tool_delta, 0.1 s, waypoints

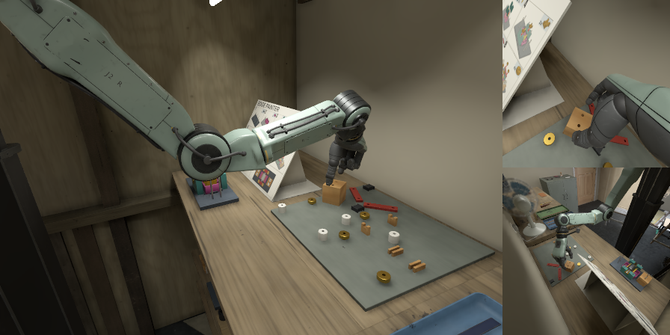R 232 350 791, -18 97 14, 61 0 79, 46, tips 19 11 148, 20 101 150, 8 52 89, -13 49 80. Base. Camera 1277, -2 37 93, 100 7 0

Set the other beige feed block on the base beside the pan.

R499500506500500500496t500505500i500496500m500500500r500500500 B500500500
